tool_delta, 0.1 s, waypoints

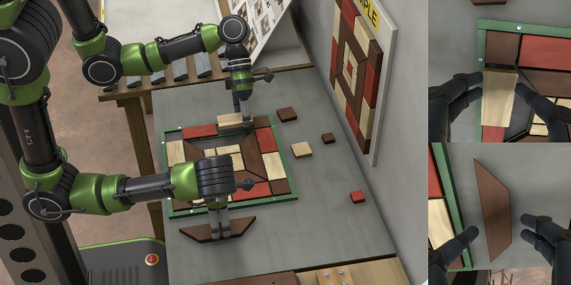R -73 1058 843, 0 100 0, 16 0 -99, 55, tips 0 -37 145, 12 36 146, -12 35 147. L -3 1058 1195, 0 100 0, 14 0 -99, 40, tips 0 28 145, 12 -29 146, -12 -29 146. Base. Camera 1107, -5 69 72, 100 8 0

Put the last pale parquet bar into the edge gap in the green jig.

R501496530500500501501t500501500i500500500m500501500 L498498516500500500485t500490498i500507498m500508498 B500500500
